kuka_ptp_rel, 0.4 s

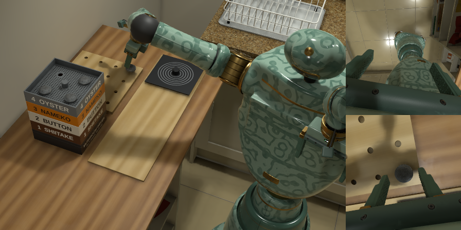R joints 134 51 91 100 -75 -64 -64, 34 -721 71, 8 -25 -97, -96 -29 0, 56. L joints 138 41 -81 114 -97 136 -149, 309 162 377, 0 0 -100, 0 -100 0, 110. Torso joints 333. Base. Camera 1183 330 1327, -57 -41 -71, -62 78 5

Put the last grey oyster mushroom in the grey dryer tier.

R: PTP_REL {A1 -2.14, A2 2.73, A3 5.13, A4 -1.21, A5 1.61, A6 3.94, A7 -3.13}
L: PTP_REL {A1 0.01, A2 0.07, A3 -0.01, A4 0.03, A5 -0.01, A6 0.01, A7 -0.04}
